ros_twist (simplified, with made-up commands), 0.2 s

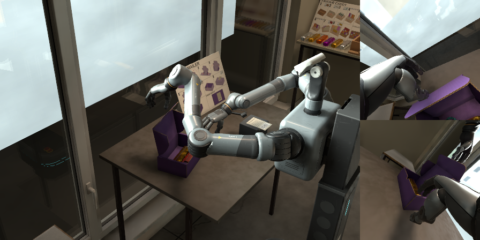R 539 -15 93, 14 38 -91, 31 86 41, 62, tips 17 8 124, 27 86 125, 6 86 125, -16 86 121. L 699 178 297, 7 0 -100, -97 -22 -7, 45, tips 17 -16 124, 26 -78 125, 6 -78 124, -15 -78 121. Camera -403 1477 1263, 51 -68 -53, -80 -60 0

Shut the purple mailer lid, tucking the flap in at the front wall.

right_twist: {linear: {x: 0.000, y: 0.002, z: 0.002}, angular: {x: 0.00, y: 0.00, z: 0.00}}
right_gripper: {position: 0.061}
right_thumb: {thumb_x: 0.000, thumb_y: 0.000, thumb_z: 0.000}
right_index: {index_x: 0.000, index_y: 0.000, index_z: 0.000}
right_middle: {middle_x: 0.000, middle_y: 0.000, middle_z: 0.000}
right_ring: {ring_x: 0.000, ring_y: 0.000, ring_z: 0.000}
left_twist: {linear: {x: -0.002, y: 0.002, z: -0.001}, angular: {x: 0.00, y: 0.00, z: 0.00}}
left_gripper: {position: 0.045}
left_thumb: {thumb_x: 0.000, thumb_y: 0.000, thumb_z: 0.000}
left_index: {index_x: 0.000, index_y: 0.000, index_z: 0.000}
left_middle: {middle_x: 0.000, middle_y: 0.000, middle_z: 0.000}
left_ring: {ring_x: 0.000, ring_y: 0.000, ring_z: 0.000}
